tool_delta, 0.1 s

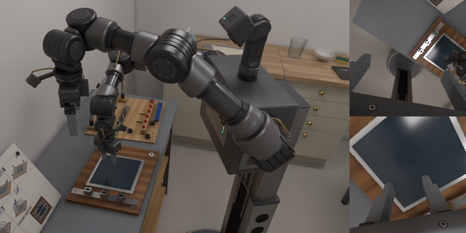R -219 944 977, 1 100 4, 85 1 -53, 44. L -240 516 689, 0 100 0, -21 0 98, 110. Base. Camera 1054, 4 58 81, 100 -7 0

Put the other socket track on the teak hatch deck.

R550468502499494518500 L500499500
